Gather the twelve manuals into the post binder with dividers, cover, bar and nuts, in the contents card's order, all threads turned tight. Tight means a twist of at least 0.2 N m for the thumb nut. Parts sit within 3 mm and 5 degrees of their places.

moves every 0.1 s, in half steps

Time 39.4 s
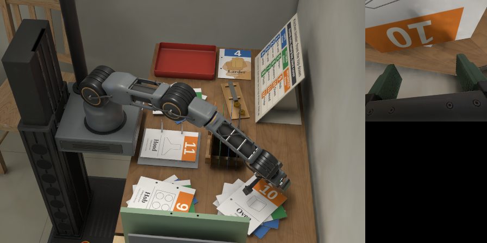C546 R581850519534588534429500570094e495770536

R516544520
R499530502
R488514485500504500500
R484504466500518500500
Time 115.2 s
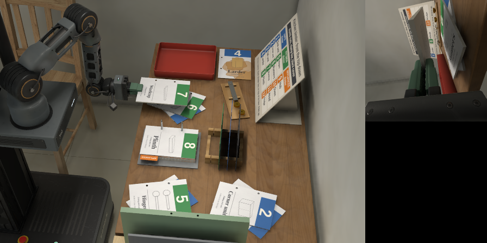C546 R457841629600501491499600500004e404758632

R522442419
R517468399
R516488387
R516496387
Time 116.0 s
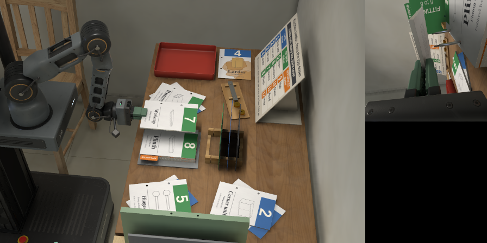C546 R464835583600501491499600500004e424750593

R508506414
R502512435
R498512456
R498510470
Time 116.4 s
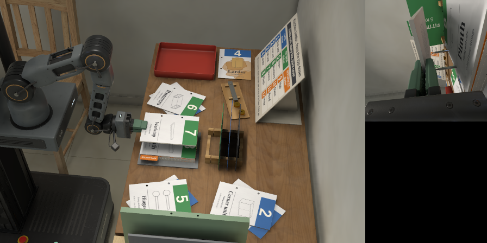C546 R464837570600500491500600500004e427753576

R500504486
hold
hold
R500500500
hold
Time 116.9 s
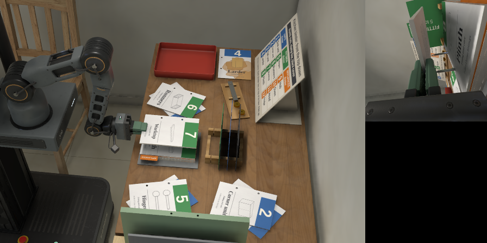C546 R464838569600500490500600500004e427754573

R500506500499500497500
R500512500498498496500
R500520500
R500522500
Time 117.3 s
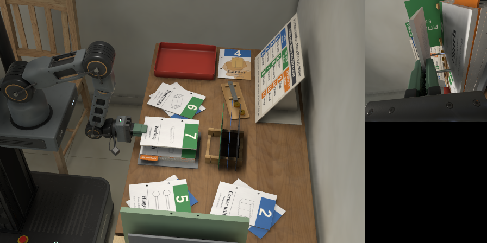C546 R464841569600499491501600499004e428757573

R500520500
R500516500
hold
R500502500
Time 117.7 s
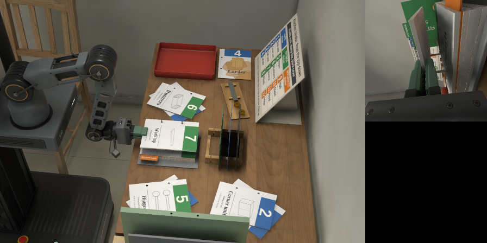C546 R464844569600499491501600499004e430761573

hold
hold
R500510500501500503500
R500522500501500506500
R500526500500500507500
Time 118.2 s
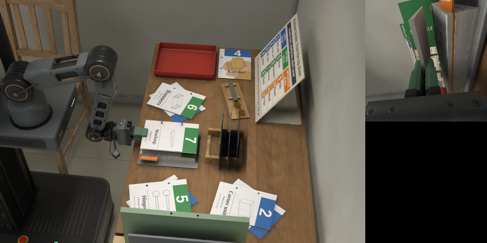C546 R464846569600501491499600500004e430762573

R500520500500500507512
R500506500
R500496500
R500494500
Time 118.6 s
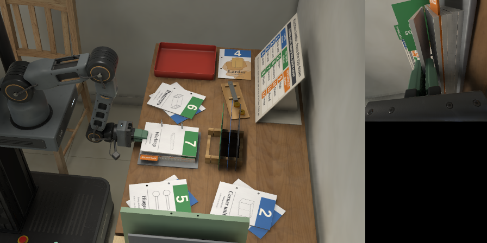C546 R464848569599505491495600500006e430763573

hold
R493500500
R483500501
R473500502
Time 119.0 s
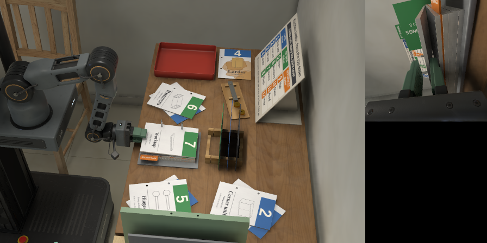C546 R463848569600505491495600500016e430763573

R469500504
R475498503
R483496504500500500504
R493488507
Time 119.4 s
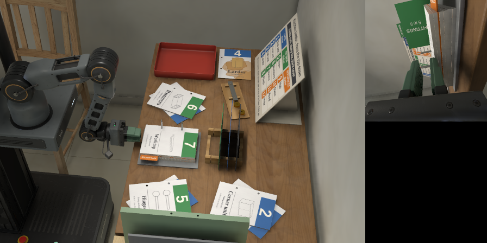C546 R458848570599505491495600500016e431764573

R500476514503498499514
R506458528513492501500
R512446541529486507523
R520450551550484518500
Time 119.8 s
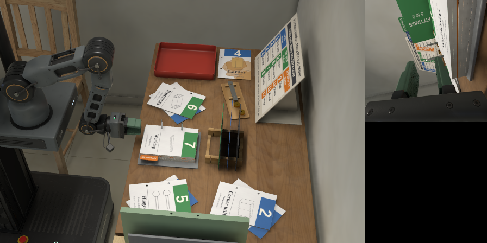C546 R459840575600507497493599510035e427753577

R528466556567486529514
R536482559572490537500
R542492560568494539511
R545498563564498544500
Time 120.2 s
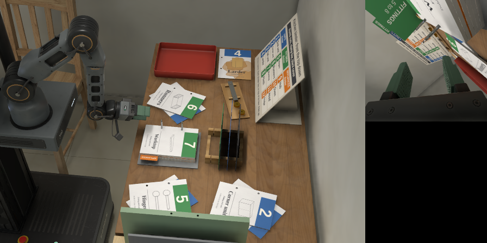C546 R466835588595529514469578554058e416736581

R546500565561502549513
R546500568558508554500
R550500570553514558516
R554500571545524560500
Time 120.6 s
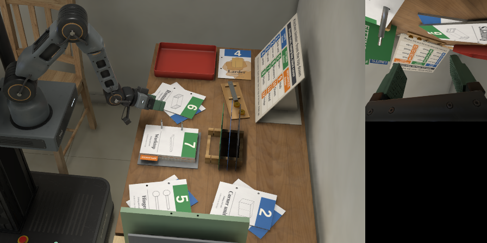C546 R477835602580553527451532581080e408728585

R556502572535532563514
R560506565524542558500
R561512553514548552500
R540512538509538537500
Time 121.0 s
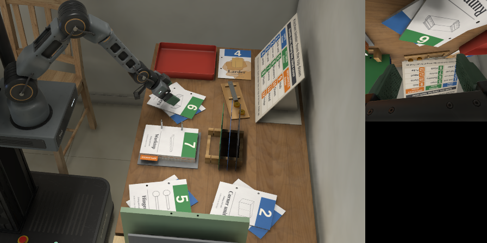C546 R490836616559578520472497596094e409731592

R521508516502522518500
R514504500498514506500
R514506500498514503500
R514506504498514503500
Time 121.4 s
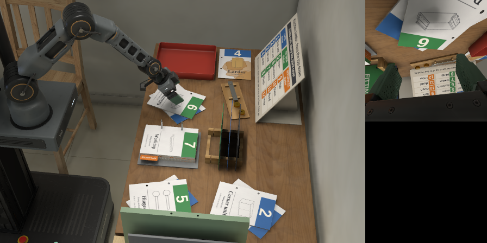C546 R494838618553584513486494599094e412734595

R512506503498514506500
R512506503498514506500
R512506503498512506500
R512506503500512504500
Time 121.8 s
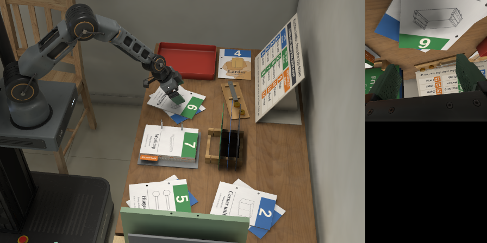C546 R497839619551586507496495600094e414737596

R514504504500512504500
R516506505498516506500
R529514507496532509500
R545520508495548508500
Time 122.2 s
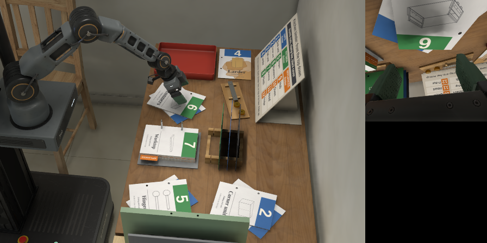C546 R501841620547588498511496599094e416742599

R549522508494550506500
R542518508494542501500
R532514506497528498500
R523510505498514496500
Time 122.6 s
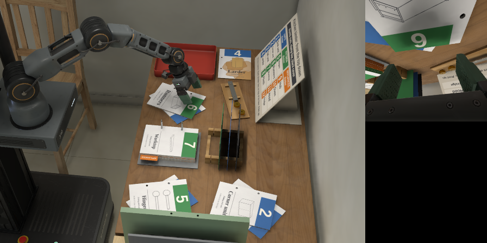C546 R510845622542589481541500591094e422755604

R512504503
R504500500
hold
hold
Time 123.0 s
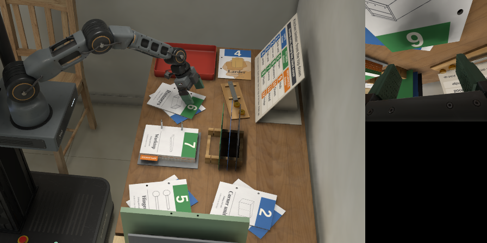C546 R511845622542588480542500591094e423757605

R507506497
R514512493
R529522485
R539530480
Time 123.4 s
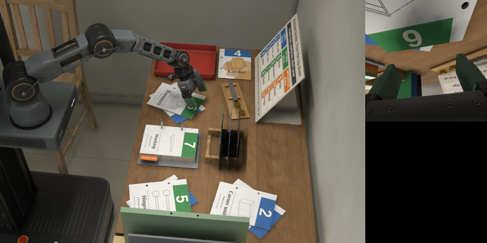C546 R516849620542588480542500591094e425761604

R543538478
R539540480
R523536486
R505530496
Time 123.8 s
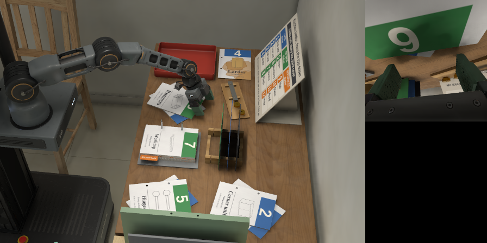C546 R522857616542588480542500591094e429775602

R485514512501496498500
R472504525501490498500
R463498535500478500500
R458500542500468500500
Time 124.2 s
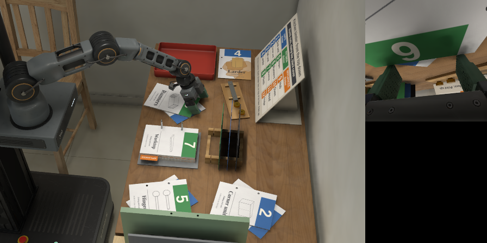C546 R516858622545588485532500595094e427770604

R455502547500464500500
R455500544500466500500
R462500530500476500500
R471500515499486502500
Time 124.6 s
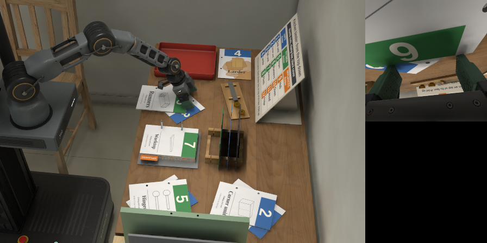C546 R507858630547588495511500599094e424761606

R488492504
R496482502502496501494
R486468503507490500500
R468460505511482498481
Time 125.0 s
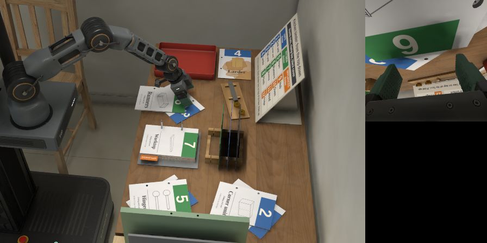C546 R505853631547588500505497600087e422756606

R445456512518468488500
R431460515522458481500
R449474510516472486500
hold
